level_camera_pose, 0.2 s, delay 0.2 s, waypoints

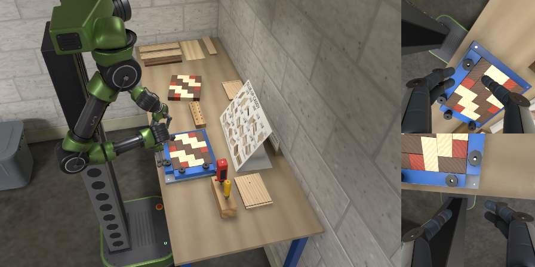R -193 1183 1060, -1 100 0, 39 1 -92, 59, tips 0 -39 145, 12 38 147, -12 37 147. L -198 1200 1275, -1 100 0, 72 1 69, 48, tips 0 33 146, 12 -32 146, -12 -31 146. Base. Camera 1345, 0 69 72, 100 0 0
R452796515499600500539501408059t500500500i500500500m500500500 L451800569499600500572501569048t500500500i500500500m500500500 B500500500

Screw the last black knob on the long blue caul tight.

done
